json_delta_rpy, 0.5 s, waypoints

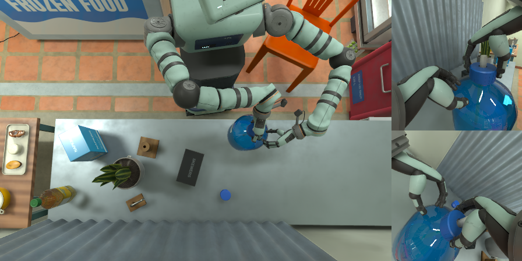R 494 113 976, 2 0 -100, 96 -28 2, 50, tips -5 7 102, 20 67 105, 5 71 105. L 521 162 943, -34 -63 -70, -79 59 -15, 30, tips 13 -17 105, 18 -61 106, 3 -58 105. Base. Camera 574 -143 1941, -12 1 -99, 14 99 -1

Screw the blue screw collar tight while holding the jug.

{"right": {"position": {"x": -0.6, "y": -4.0, "z": 2.0}, "rotation": {"roll": -0.1, "pitch": 0.4, "yaw": 6.0}, "grip": 0.77, "thumb": {"thumb_x": 2.8, "thumb_y": -7.7, "thumb_z": 0.0}, "index": {"index_x": 0.1, "index_y": 7.9, "index_z": 0.1}, "middle": {"middle_x": 0.0, "middle_y": 8.0, "middle_z": 0.0}}, "left": {"position": {"x": 2.5, "y": 3.7, "z": 4.0}, "rotation": {"roll": 0.3, "pitch": 0.5, "yaw": -0.1}, "grip": 0.50, "thumb": {"thumb_x": 0.0, "thumb_y": 4.0, "thumb_z": 0.0}, "index": {"index_x": 0.0, "index_y": -4.6, "index_z": -0.1}, "middle": {"middle_x": 0.0, "middle_y": -6.5, "middle_z": 0.7}}, "base": {"forward": 0.1, "left": 0.2, "turn_left": 0.0}}
